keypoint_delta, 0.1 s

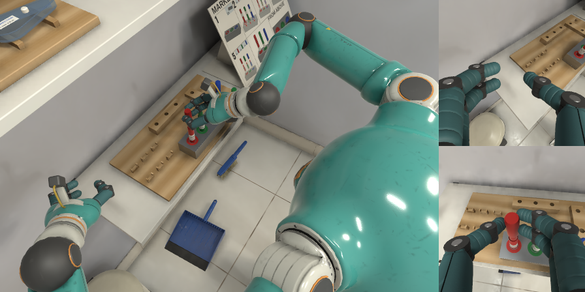R -89 615 536, -75 58 33, 40 -1 92, 13, tips 0 -15 146, 12 14 147, -12 15 147. L -286 567 295, -21 57 79, 97 2 24, 29, tips 0 24 145, 12 -23 146, -12 -22 146. Base. Camera 790, -1 82 57, 100 2 0

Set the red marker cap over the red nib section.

R500512500505500512495500488t500506498i500495498m500495499 L500500500504500501496500499t500500500i500499500m500500500
